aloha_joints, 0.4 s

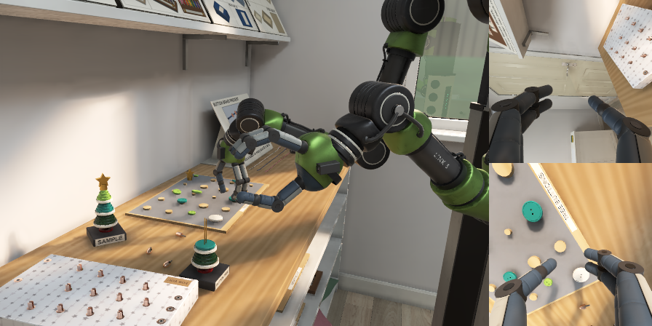R joints -9 7 104 -32 -86 -130, 541 -203 877, 0 0 -100, -70 71 0, 41, tips 0 -29 145, 12 28 147, -12 29 147. L joints 15 -16 144 0 -85 0, 507 337 1093, 96 26 -13, -13 -3 -99, 53, tips 0 35 145, 12 -35 146, -12 -35 146. Torso joints 641. Base. Camera 512 907 1265, -1 -96 -26, -100 0 4
[0.269, -0.274, 2.507, 0.003, -1.489, -0.005, 0.42, 0.000, 0.035, 0.145, 0.012, -0.035, 0.146, -0.012, -0.035, 0.146, -0.162, 0.118, 1.817, -0.550, -1.495, -2.268, 0.32, 0.000, -0.029, 0.145, 0.012, 0.028, 0.147, -0.012, 0.029, 0.147, 0.641, 0.000, 0.000, 0.000]

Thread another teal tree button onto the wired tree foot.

[0.268, -0.274, 2.507, 0.003, -1.489, -0.004, 0.42, 0.000, 0.036, 0.145, 0.012, -0.034, 0.146, -0.012, -0.034, 0.146, 0.028, 0.105, 1.756, -0.593, -1.488, -2.147, 0.31, 0.000, -0.028, 0.146, 0.012, 0.028, 0.147, -0.012, 0.028, 0.146, 0.641, 0.000, 0.000, 0.000]
